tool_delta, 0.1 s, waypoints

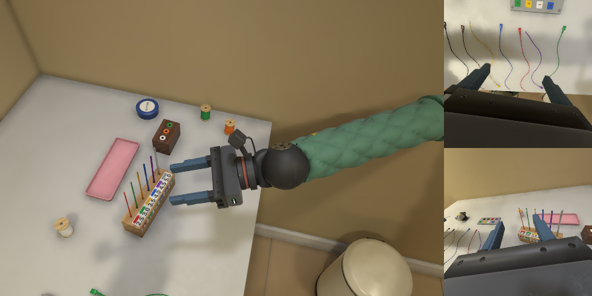R -46 564 332, -96 25 -8, -8 0 100, 60. L -149 569 7, 0 100 0, 37 0 93, 110. Camera 753, 6 80 60, 100 -7 0

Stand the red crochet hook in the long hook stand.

R548500471500500499500 L500499500500500500500
